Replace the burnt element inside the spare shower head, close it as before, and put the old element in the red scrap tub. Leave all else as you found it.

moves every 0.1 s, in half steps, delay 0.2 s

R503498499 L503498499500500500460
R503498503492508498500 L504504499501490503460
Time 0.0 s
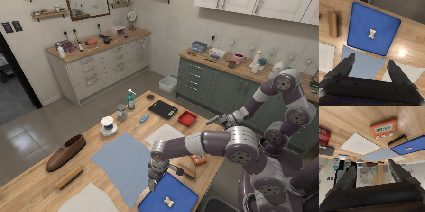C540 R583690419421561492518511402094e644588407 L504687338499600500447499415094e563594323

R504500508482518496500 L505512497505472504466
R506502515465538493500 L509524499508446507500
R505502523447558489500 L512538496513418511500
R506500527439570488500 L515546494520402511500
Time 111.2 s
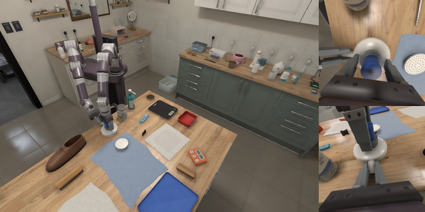C540 R400732466567550446437501423020e342650538 L414723452500600500570500428074e412615501

L497498501500590500460
L499498502500608500460
L499498502498604499490
L499498502500582500490
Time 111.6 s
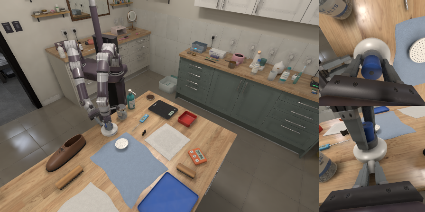C540 R400732466567550446437501423020e342650538 L414723452500600500534500406060e412615501

L499498502500560500490
L499496502498548499500
L499496502498546499500
L499496502499544502500
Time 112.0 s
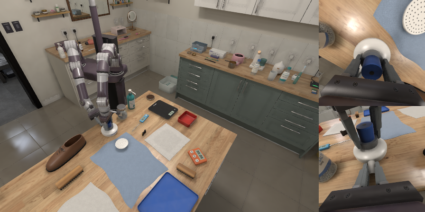C540 R400732466567550446437501423020e343650538 L414723453500600500478500402060e412615501

L499496502499544502500
L499496502498546499500
L499496502498546499500
L499498502497544501500
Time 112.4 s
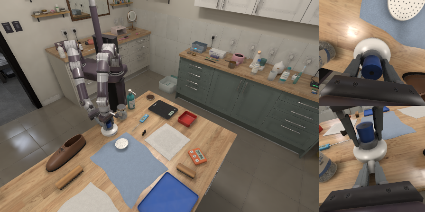C540 R400732466567550446437501423020e342650538 L414723453500600501447501415060e412615500

L499498502497546501500
L499498504500490500500
R499498502
hold
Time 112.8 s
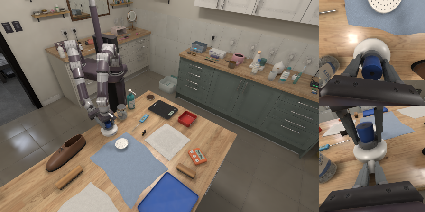C540 R400732466566550445436501424020e343650539 L414723452500600500426500433061e412615501

hold
hold
R499498502500502500521 L497496501501496498510
hold
hold
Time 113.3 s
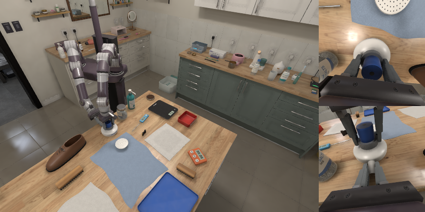C540 R400732466567550446437501422020e342650538 L414723453500600500434500425060e412615501

L499498504500498500500
R499494502 L499492504
R496486505 L499478504
R491476508 L499460502500498500500
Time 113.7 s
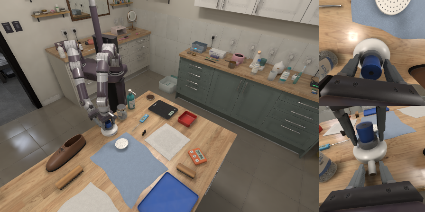C540 R400732466567550446436501423041e342650538 L414723452500600501435501424070e412615500

R486460510 L499436502500496500500
R477454505 L504430499497482501500
R464452488501500503500 L513446494495454503500
R449454469503500505500 L519468487494426504500
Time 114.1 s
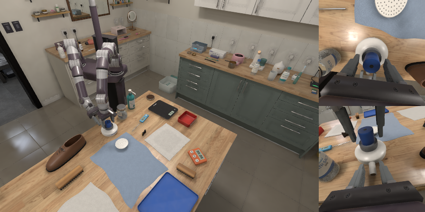C540 R399727467567550445436501423041e341645540 L414715452500600501436501423070e412609503

R438456452504500508500 L525484481493406508500
R430460445506500508500 L530494478492396512500
R428458443506500508500 L530496480491392514500
R428456443506498508500 L530494480493390515500
